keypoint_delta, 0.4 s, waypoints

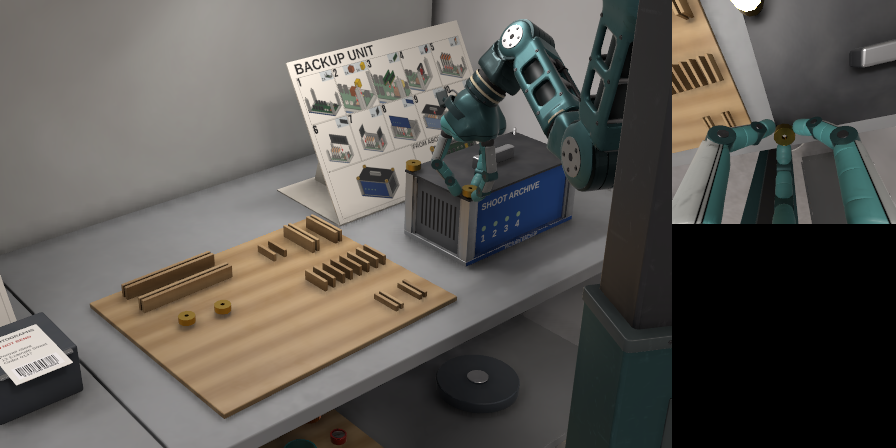R 209 674 1416, 1 100 0, 100 -1 -7, 25, tips 0 -21 152, 18 11 152, -18 10 152. Base. Camera 816, 0 46 89, 100 1 0

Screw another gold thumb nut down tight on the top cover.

R500500501521499504479499493t500516492i479488489m521489488 B500500500
